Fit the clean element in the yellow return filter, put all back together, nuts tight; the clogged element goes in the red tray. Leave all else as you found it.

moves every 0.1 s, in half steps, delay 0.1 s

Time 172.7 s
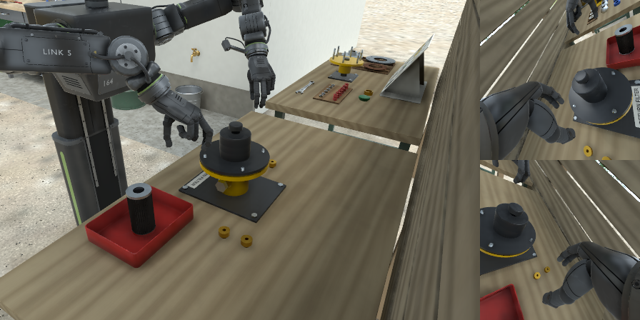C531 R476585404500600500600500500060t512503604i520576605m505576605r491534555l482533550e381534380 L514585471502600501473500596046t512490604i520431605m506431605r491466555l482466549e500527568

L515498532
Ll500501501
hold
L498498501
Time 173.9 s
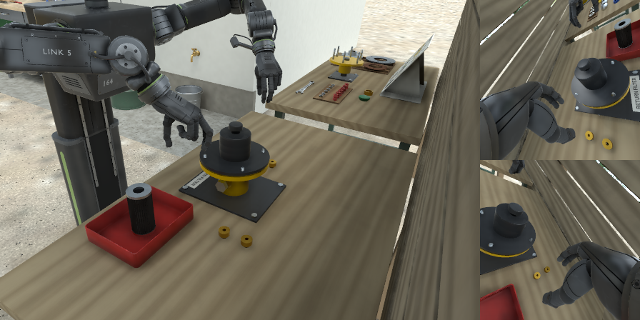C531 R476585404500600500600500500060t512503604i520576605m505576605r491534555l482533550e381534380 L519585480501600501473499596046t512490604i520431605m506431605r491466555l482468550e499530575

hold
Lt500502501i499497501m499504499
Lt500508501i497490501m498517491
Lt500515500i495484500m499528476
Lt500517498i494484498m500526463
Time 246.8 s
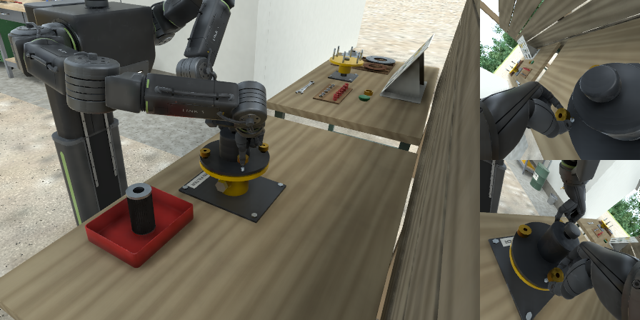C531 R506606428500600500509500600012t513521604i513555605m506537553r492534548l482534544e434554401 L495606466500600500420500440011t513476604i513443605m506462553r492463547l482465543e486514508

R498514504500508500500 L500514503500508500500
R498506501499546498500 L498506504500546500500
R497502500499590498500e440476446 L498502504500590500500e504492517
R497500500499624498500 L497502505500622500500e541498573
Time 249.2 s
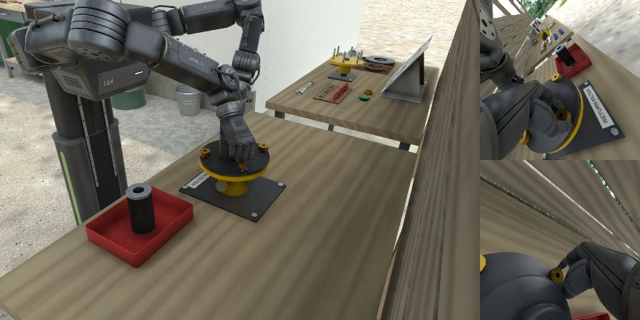C531 R506609428500600500552500415012t512522604i512555605m506537553r492534548l482534544e437531410 L495609467499600500529500596011t514477604i514444605m506462553r492463547l482465543e506537557

hold
hold
R497496503500470500500t501508498i501491497r500501500 L502496499499470498500t498491498i500509498e495476491
R497498503500442500500t500501500i500499500r500500499 L500500500502442499500t500499500i500501500e495470494
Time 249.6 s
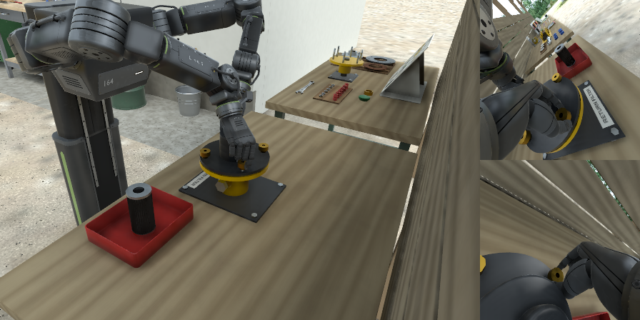C531 R506609428500600500552500414012t512522604i512555605m506537553r492534548l482534544e437531409 L495609467500600500529500596011t514477604i514444605m506462553r492463547l482465543e506537557

R496500501500420500500t500499500i500501500r500499500 L497500500500422500500t500501500i500499500e500502503
R497502500500400500500t500498500i500501500r500499500 L497502500500402500500t500502500i500499500e509544511
R498504501501382502500t499498500i500501500e438516437 L500502500499380498500t500502500i500499500
R498502501501376502500t499497500i500501500 L504498499496374495500t500503500i500499500
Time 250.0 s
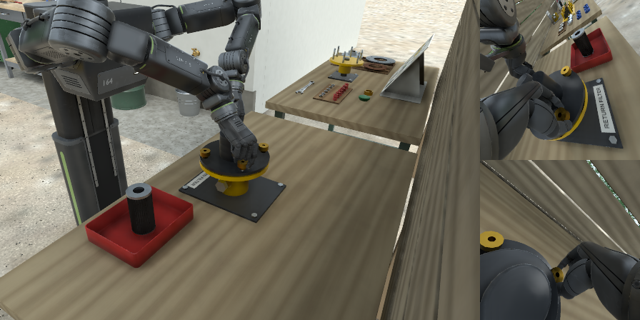C531 R506609428500600500582500442015t512520604i512558606m506537553r492534548l482534544e431530403 L494610467499600502490498599013t514478604i514441606m506462553r492463547l482465543e506536558

R497500500502382499500t500497500i501503500 L502494496493378495500t500503500i500500499e509524434
R496498498502390499500t500498500m500500502r500500501l500500501e467522468 L499494496495388497500e502488411
R499498498502396496500m500500505r500500503l500500503e474558464 L496496498499394498500e491454392
R500498500502398496500t501500500m500499506r500501505l500499502e479602463 L497498500502398499500t500502500i499500500m500501503r500500501l500500501e478434379
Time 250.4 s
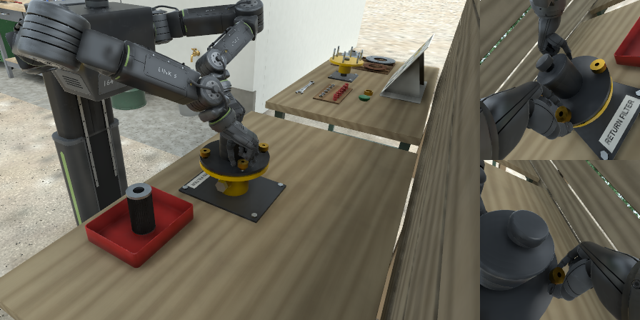C531 R506610428498600499600502509019t512518604i513561606m506537553r492534548l482534544e423533395 L495610467500600500427500568017t514481604i515439605m506462553r492463547l482465543e507541549

R500500497503394497500m500499506r500500505l501498503 L497498500502394499500m500501506r500502505l500502505e461416372
R497500497503382500500m500500504r500499503l501498503 L500498500502382499500t499501500i499500500m500502506r500501503l500501503e437404356
R497498500503368500500t500504500i499494499m500500503r500500503l500499504 L500498503503368497500t499495500i499502500m500500507r500502507l501502506e420406355
R497498505504360499500i500493499 L501496504503360497500t499495500i499504500e412426364
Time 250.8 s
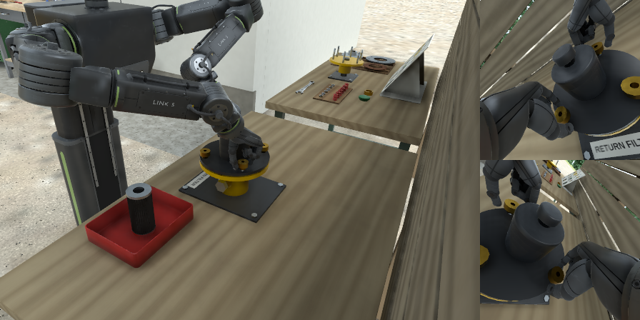C531 R506610427498600499576502565019t513517604i513562606m506536560r492534553l482532547e421549391 L495610467499600499401499512018t514482604i514439605m506463558r492465550l482466546e502529528

R497498508505390496500t500504500 L498496504503392497500e417440397
R497498508503476497500t500504500i501499500e515508511 L498494501500478497500t500497500i500504500e443446452
R495498504499562498500t500502500i501496499e461476467 L498494501500562500500t501496499
R496496501497616500500t501508498i501491498m500500499r500500499l501501498 L495496504500616500500t502490498i501509498m500500498r500500498l500499498e532490570
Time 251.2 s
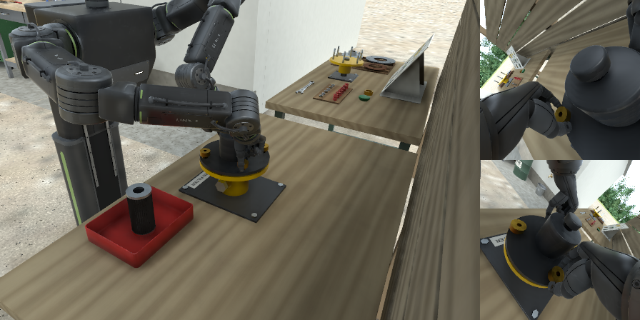C531 R507610428500600500525500597014t513521604i513558605m506536562r492534555l482532550e430557398 L495610467500600500411500454014t512479605i513442605m506463563r492466555l482468550e489517510

R495498504499630498500t502512497i502485496m500500497r500500497 L495498504501630502500t502483495i502514496m500500497l500500498e562520605
R498498504502624496500t502514496i502483495 L498498504500622500500i502515495r500500497e563532612
R498496504502612496500t502513496i502482495m500500497l500500498 L500498503498612501500t500485496i503518495m500500497l501500498e557540615
R495498504503606497500t503515496i502484496m500500497r500500498l500500498e502432514 L498498501497606500500r500500498e555556622
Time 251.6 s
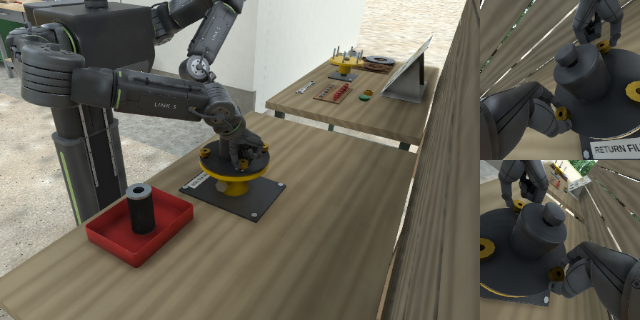C531 R506610428499600498582502558011t512523604i513556605m506536560r492534553l483533548e421545391 L495610467500600501402500521010t514476604i513443605m506463560r492466553l482467548e495517524

R495498504502606499500i502485496r500500498 L497498503497608500500i502516495m500500497r500500498l501499498e551574633
R497496503503612497500i502484495m500500497r499500498l500500498 L498498504499612498500t500484495r500500498l500500498e540580632
R498496501500622497500 L498498504500622500500e523564615
R498496501499630496500m500500497r500500498l500501498 L498500504500628500500i503516495m500500498r500500498l500500498e505522573
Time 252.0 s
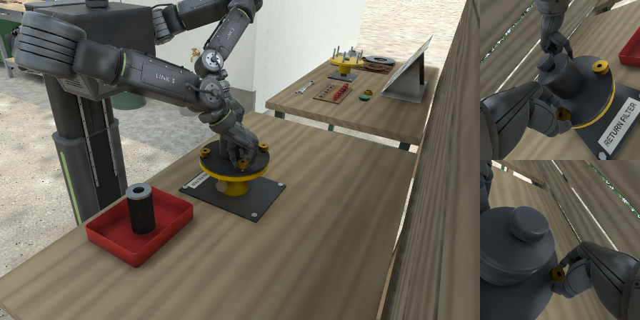C531 R506610428498600500600502499011t512523604i513557605m506536556r492534551l482533546e422536394 L495610467500600501435499576010t513476604i512443605m506463557r492466551l483467546e504527545

R498496501497618497500 L498498501497616503500
R498496501497598497500e556500552 L500496500496594501500e492476499
R497496503499582498500m500501499r500501498l500501499e552486558 L502496496494578500500t501487496m500500498r499499498l500499499e505522509
R497496503500564500500t502511497i502490497r500501499e544474557 L500496497496560501500t501491498i502513497r500499499
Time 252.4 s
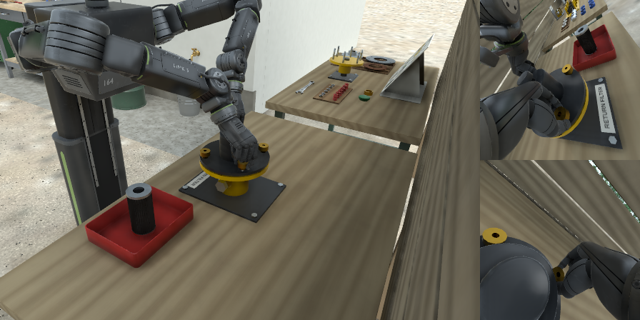C531 R506610428500600500577500436011t512522604i512556605m506536554r492534549l482534544e431536401 L495610467500600502498498600010t512475604i513442605m506463555r492466549l482467544e503527553

R498496501498518501500t501503499i501497499m500500501r500500501l500499500 L500498500497516500500t500496499i500503499m499500500r500500501l500500501e508528512
R498496501498470501500t500499500i500501500m500499501r500499501l500499501 L498498501500470500500t499499499i500498500m500500501r500501501l500501501e500500503
R497498500500434500500t501499500i500501500 L494498500500436500500t498500499i499497500e502512509
R497498500500408500500t501498500i500502500 L493500498500410500500t499501500i500498500e512554514
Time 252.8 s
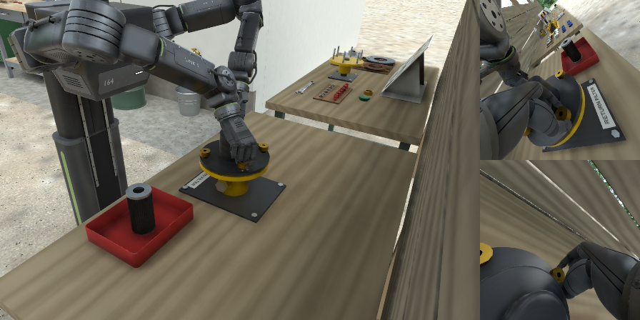C531 R506610428500600500564500423013t512521604i513557605m506537554r492534549l482534544e435532406 L495610467500600500514500599012t513476604i513441605m505463554r492466549l482466544e505531556

R496500501501386502500t500498500i500502500 L497498497499386498500t500502500i500498500
R496500501501378502500t499497500i500503500e439518442 L503496497497374497500t500502500i500497500
R494500500502380499500i500502500m500500501r500500501 L502494496495376497500e510528438
R496500498502386499500m500500504r500500503l501499503 L499494496495384497500t500503500m500500501r500500501e501494409
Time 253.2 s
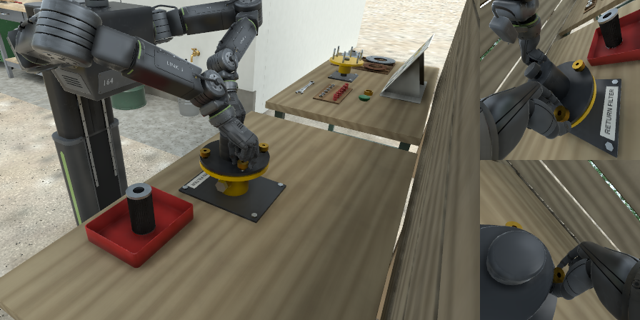C531 R506610428498600500597501474017t513519604i512560605m506536554r492534549l482534544e426532398 L495610468499600502455498590015t512478604i513437605m506463555r492466549l482467544e507540555

R499498498502392496500m500500505r500500503e474556467 L497496497497392497500i500501500m500501504r500500502l500500501e491460392
R503496500502396496500m500500505r500499503l500500503e480602464 L497498500500396497500t501503501i500502500m500500505r500499504l501501502e478436379
R502496499503394497500m499500504r500500502l500500502 L498500501502394499500m499500505l500500504e460422368
R497498497503382500500r500500502 L498500501504382499500m499500504r500500503e438408358
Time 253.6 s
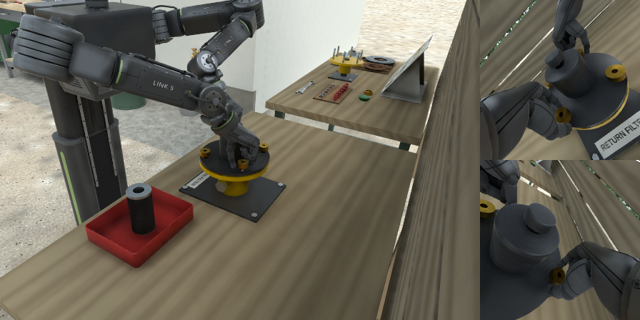C531 R506610428499600499593502538019t512517604i512561605m506536559r492534552l482533547e421540392 L495610467499600499410500543018t512481604i512437605m506464558r492466551l482467545e506536540

R497498500504368499500t500505500i500496500m500501502r500500503l500500502 L500498503504368499500t500495500i500505500r500500503l500500503e420410355
R497498505504358499500i500495500 L501496504503360497500t500494500e414426366
R498498507505390496500t501505500i500495500 L500496503500392497500i500506500e418440396
R498498507503476497500t501500500i501497500 L500496503500478497500t500497499i500504499e443446452
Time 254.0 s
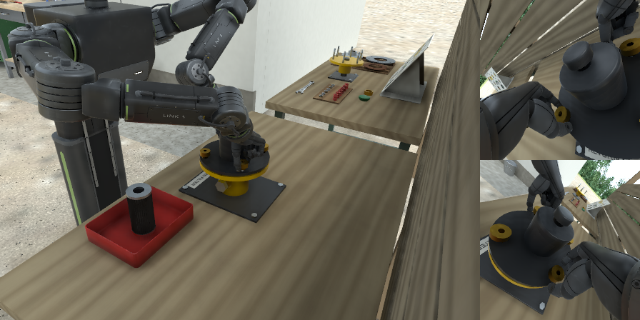C531 R506610427499600499544502590016t512520604i512561606m505536562r492533555l482533550e427555395 L495610467500600500404500472014t512479605i513440606m505464562r492466555l482468549e495522517

R495498504499562498500t501504499i501494499r500501499e460476466 L498496504500562500500t501491498i501509498m500500499r500500499l500499499
R494498502497616500500t501511497i502489497m500500497r500500498l501500498 L495496504501616502500t502485496i502514496m500500497r500500497l501500498e532490570
R494496502499632498500t501515496i502484495r500500497 L495496504500630500500t501483495i502515496e562518605
R498496504502626499500 L497496503500624500500t501483495i503517495m500500497l501500498e565530613
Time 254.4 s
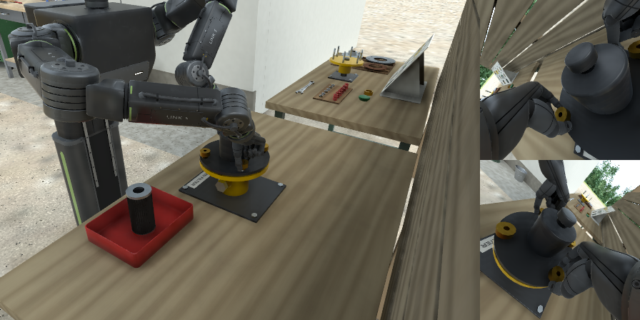C531 R506610427499600499554502584012t512523604i513558606m506537561r492534555l482533550e425553393 L495610467500600500401500484011t513477605i513443605m505464561r492466554l482467549e490514515

R497496505503616497500t502514496i502482494m500500497r500500498l500500498e490406506 L498496504499614498500m500500497r500500498l500500498e559542618
R495498504503610497500i502484495r500500498e502442511 L497496503499612498500t500484495r500500498e556560629
R495498504502610496500m500500497r500500498l500500498 L497496503497614500500m500500497r500500498l500500498e551578639
R497496503500618497500t503515496m500500497r500500498l500500498 L498496501497618500500e538580636
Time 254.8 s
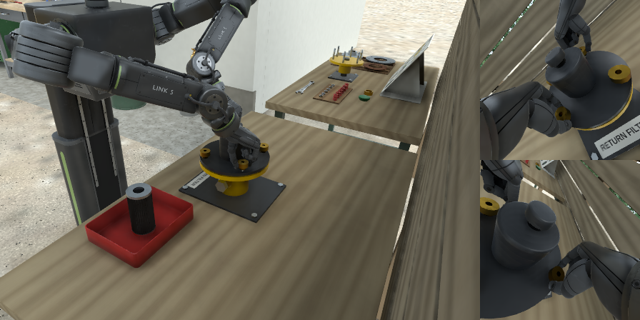C531 R506610428498600499596502529011t512523604i513557605m506537557r492533552l482533547e421538392 L495610467500600501414500552010t513476604i513443605m505464557r492466551l482467546e500521534

R498496504499628496500 L498498504500626500500m500500498r500500498l500499498e520560612
R500496503499630496500m500500498r500500498l500501498 L498498504500628500500
R498496501499612496500e560502551 L498496501497612500500m500499498r500499498e489470518
R498496501497594497500e557496554 L502496499494592500500e493478501
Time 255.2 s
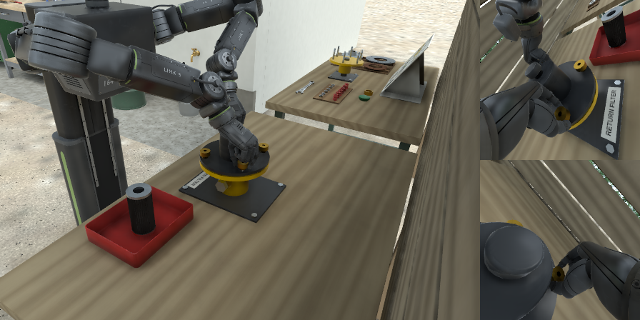C531 R506610428499600501591501458011t511523604i513556605m506537554r492533550l482533545e427536397 L495611467500600502471498596010t511475604i513442606m505464554r492466549l482467544e505530553

R497496503497580500500t504516495m500501499r499501499l500501499e552482561 L503496497494576500500t504486496l500499499e509532513
R497496503498566501500e547474560 L500496497496564501500
R498496504498544501500 L497496500498542501500t502484495r499499499e515562521
L496496501498522501500
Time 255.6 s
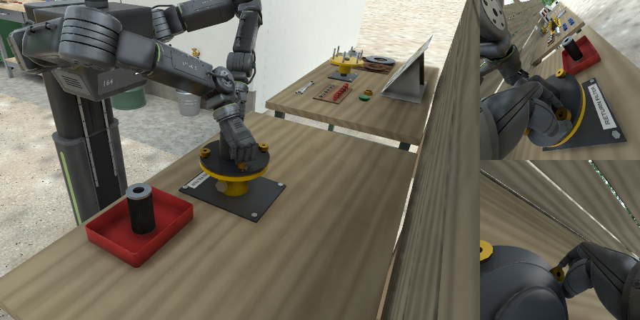C531 R506610428500600500560500420012t512523604i514556605m506538553r492534548l482535543e435534406 L495610467500600500520500598011t514477605i514443605m505463553r492465548l482466543e505532555

Rt505516495r500501499 L496496501
hold
hold
R498496501500472500500t505514496i501487496 L498496501502472499500t501485496i501514496
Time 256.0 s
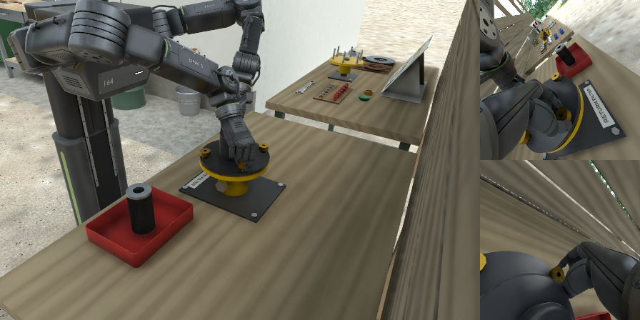C531 R506610428500600500552500414012t511523604i513556605m506538553r491535548l482535543e437533409 L495610467500600499529501596011t513477605i514443605m505463553r491464547l482465543e506537557

R498496501500446500500t502506499i500495499 L497496503502446499500t500494499i500506499e490452485
R498494501500424500500t499500500i501500500 L494496502502426499500t500501500i500499500e495480494
R498496501500406500500t499499500i501501500 L493498501500410500500t500502500e509544513
R498498501501386502500t498499500i501502500 L497498500497386500500t501503500i501499500
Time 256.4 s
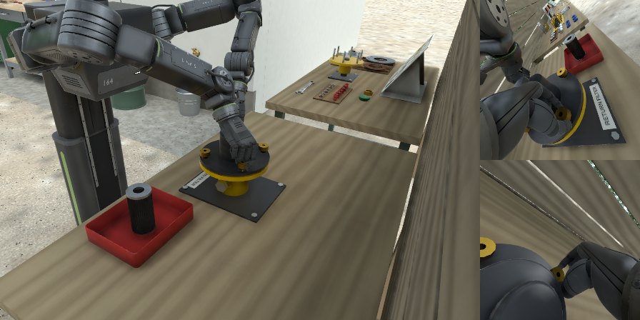C531 R506610428500600500571500430013t513522604i513557605m506538553r492535547l482535543e434532405 L495610467500600501505499600012t513477605i513442606m505463553r491464547l482465543e505531556

R497500503501378502500t499498500i500502500 L504496499496374498500t501503500i501499500
R494500500501378502500t499498500i500503500e448520452 L505494496495374497500t500504500i500498500e512530440
R496498498502386499500t499498499i500501500 L500496497497384497500t500503500e502496411
R499498498502392496500t500498500i500501500m500499503r500499502l500499502e473556465 L497496497499390498500e491460392
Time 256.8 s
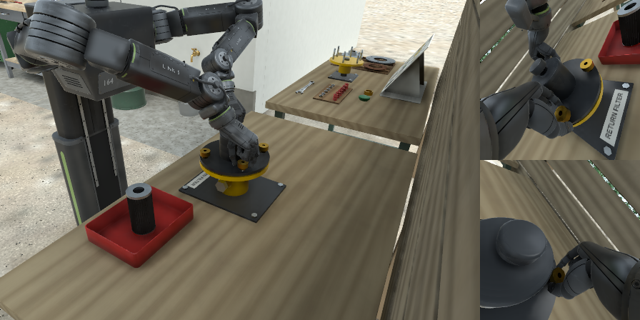C531 R506610428498600500599502490017t512519605i513559605m506538553r492535547l482535543e424533396 L495610467499600501441499581017t514481605i514439606m505463553r491464547l482465543e507541553

R502496499502396496500m500499506r500499505l500499503e478594466 L497498500500396497500t500502500i500501500m500501504r500501504l501502502e479438381
R500498497503394497500m500499506 L498498501500394497500i499501500m500501506r500501503l500501504e463424371
R497498497503382500500t501500500i499501500m500500505l501498503 L500500503502382499500t499500500m500501506l500501503e441410361
R497498500504370499500t501504500i499497500m499500504r500500504l501499504 L500500503503370500500t499495500i499505500m500500506r500501505l500500505e421410357
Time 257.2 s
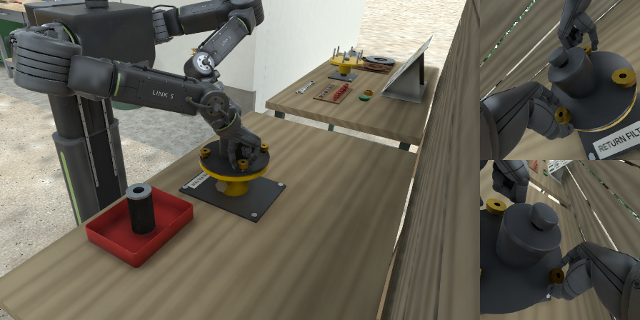C531 R506610428499600498587502550019t512517604i513560605m506537558r492534551l482534546e420545391 L495610467500600499405500531019t513483605i514439606m505464556r491465550l482467545e505533535

R497498505504360499500t501505500i500496500 L500498503503360497500i500507500r500501505e415430365
R498498507506384498500t500505500i500495500m500500502 L500496503503384497500t500495500e417442392
R498498507503468497500t500501500i500498500l500500501 L497496503502468499500t500497499i500505498e442448447
R495498504499554498500t500504499i501493498m500500499e464480470 L497496503500554500500t501491498i501510497m500500499r500500499l501500499
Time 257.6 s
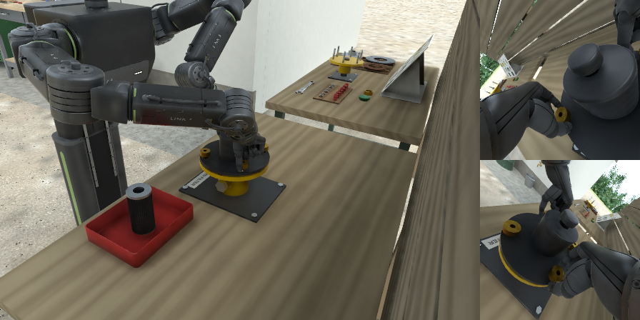C531 R506610427499600500529500596014t513521604i513560606m505536562r492534555l482533550e430557397 L495610467500600500409500458014t512480605i513442606m505464562r491466555l482467550e492520513

R494496502497612500500t501510497i502489497m500500497r500500497l500500498 L495496504500612500500t503485496i502515495m500500497r500500497l501500498e528486566
R494496502499632498500t502512497i502488497 L495496504500630500500t502483495i502515495e560518604
R497496505500626497500t503512497i501486496m500500497l501500498 L495496504500626500500i502517495m500500497l500500498e564530614
R495496507502616496500t504513496i502484495m500500497r500500498l501500498 L497496503500616500500m500500497r500500498l500500498e559540618
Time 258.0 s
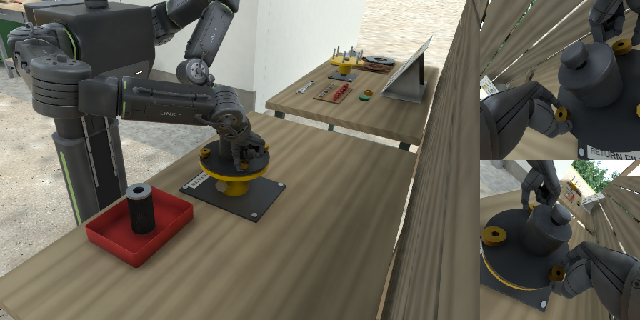C531 R506610427498600498568502573011t511524604i513558605m505537560r492534553l482533548e423551392 L495610467500600501400500501011t514477604i513444605m505464560r491466553l482467548e492515519

R494496505503610497500r500500498e502434511 L497496503499612498500t499485496r500500498e557558628
R494496505503610497500t504514496i502487496m500500497r500500498l500500498e510472512 L497496503497614500500i503518494m500500497r500500498l501500498e553576639
R497496505502616496500i501486496r500500498l500500498 L498496504497618500500e539578638
R500494506499626496500m500500498r500500498 L498498504498626501500i503517495m500500497r500500498l500499498e521562614
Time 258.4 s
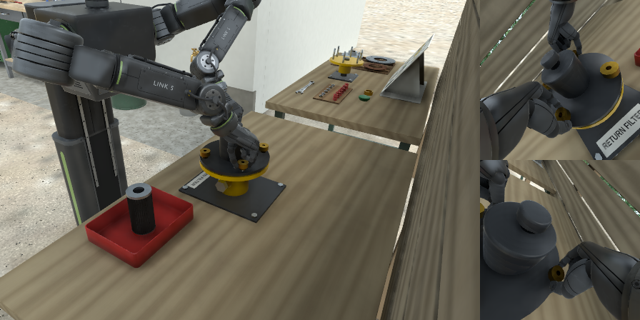C531 R506610427497600500599503514011t511524604i513557605m505537557r492534551l483533546e421538392 L495610467500600501423499564011t513477604i512444605m505464557r492467551l482467546e502524539

R500494506498630494500m500500498r500500498l500501498 L497498505498628501500t500486496i503516495r500499498e502516570
R500494506496616495500e564492556 L498498504496614501500t500487496i503515495m500499498l500500498
R500494506497596497500e560490557 L501496502496592501500t500489497i502515496r500499498l500499499e492476499
R498494504497580497500t505515496m500501499r500501499l500501499e555478561 L503496497494576500500t501490497m500499499l500499499e507526508
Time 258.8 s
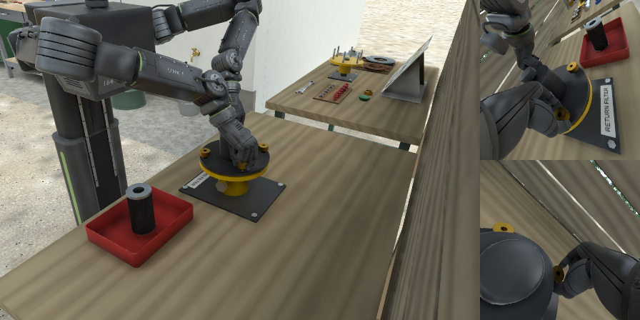C531 R506610427499600501584501445011t511523604i512556605m505537554r492534549l482534544e429538398 L495610467500600502487498599010t512476604i513443606m505463554r492466549l482466544e504528553

R501494504499560498500t503510498i501491498e543472556 L502496499497556500500t501492498i502511497e515560521
R501494504497512500500t500502500i500498500m500500501r500500501l500499500 L500496500497512500500t499497499i501502499r500500501l500501500
R503496503497464500500t500499500i500501500m500499501r500499501l500499501 L498498504500466500500t498499500i500498500m500501501e498496501
R500496500499432498500t501498500 L494498502500434500500t498500500i500498500e502512509
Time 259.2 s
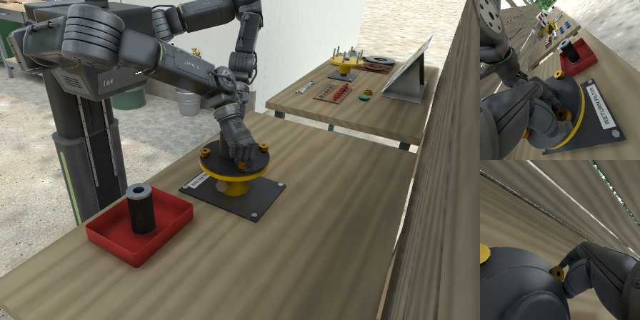C531 R506610428500600501559501419012t511523604i512557605m505537553r492534548l482535543e435534406 L495610467500600500520500598012t514478604i513444605m505463553r492465547l482465543e505532555

R497498500500404500500t501498500i500501500e452494454 L493500501500408500500t499501500i500498500e512560514
R497498500500384500500t501498500 L499498498499384498500t500502500i500498500
R498498501500376500500i500502500 L505496496496374498500t500503500i500497500
R496498501502380499500t501498500m500500503r500500502l500500501e451520455 L505494496495376497500t500503500e509526434
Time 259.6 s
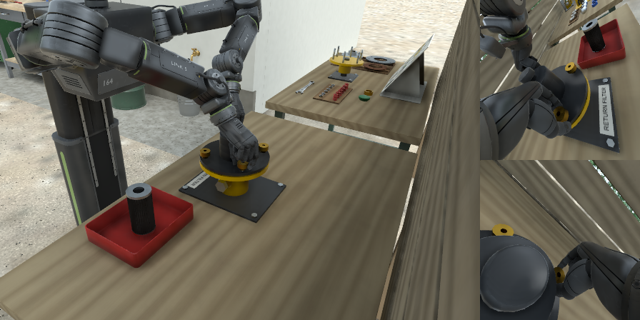C531 R506610428499600500591501458016t511520604i512559605m505537554r492533549l482533544e428532400 L494611468499600502472498596015t512479604i513438606m505464554r492465549l482466543e506538557

R496498498502386499500m500500505r500500503 L499494496496384498500i499500500m500500501r500500501l501500501e501488409
R499496498503394497500t501499500m500500505l501499504e472564464 L496496498499392498500t501502500i500501500m500500505r500501502l500500503e488454389
R502496499502398496500t501499500m500500505e480600467 L497498500500396497500r500502503e477434378
R500498497503392497500m500500502r500500502 L498500501503392497500m500500505r500500504l500501505e459420366
